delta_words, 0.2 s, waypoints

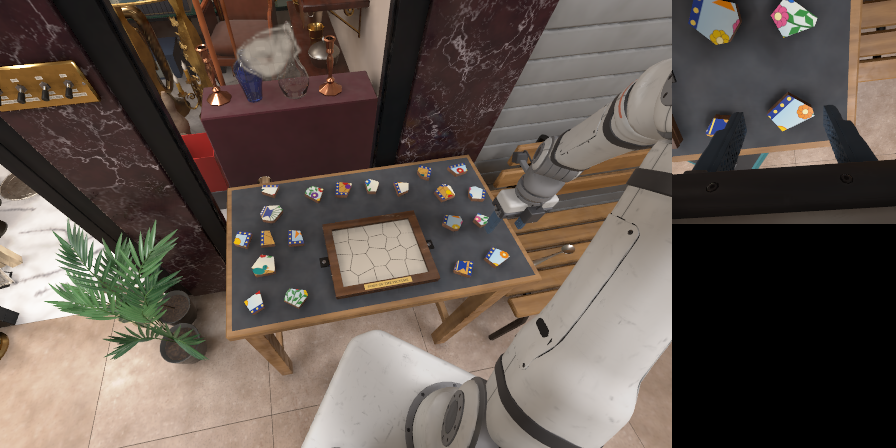R 410 630 411, 1 100 0, 99 -1 15, 68. Base. Head 26 57. Camera 739, 0 83 55, 100 0 0

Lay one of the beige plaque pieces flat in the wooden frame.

R left 46 down 16 away 39 ccw 3 B500500500 E499500
